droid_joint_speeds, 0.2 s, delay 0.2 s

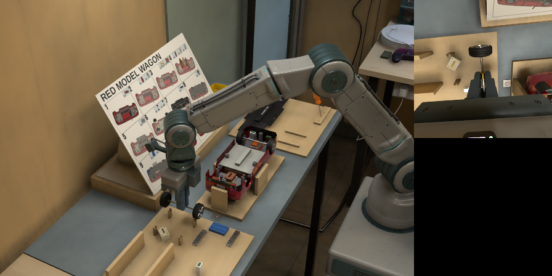R joints -40 33 -4 83 2 63 35, 516 345 73, 1 0 -100, 1 -100 0, 7. Torso joints 369. Camera -48 1219 983, 40 -72 -57, -88 -48 -2

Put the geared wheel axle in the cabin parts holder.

[0.00, 0.01, 0.00, 0.00, 0.00, 0.00, 0.00, 1.00, 0.000]
